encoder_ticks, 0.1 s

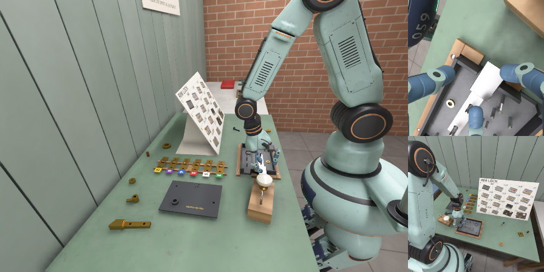R joints 2 14 136 -1 42 0, 226 -9 60, -34 0 -94, 94 -3 -34, 55, tips 0 -34 146, 32 19 147, -31 18 146. Torso joints 274. Base. Camera 317 599 524, 21 -85 -49, -98 -21 -6
2066,2206,3600,2041,2523,2053,55,0,-34,146,32,19,147,-31,18,146,274,0,0,2048

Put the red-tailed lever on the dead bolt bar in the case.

2059,2166,3573,2032,2585,2025,54,0,-30,146,33,19,147,-31,18,146,274,0,0,2048
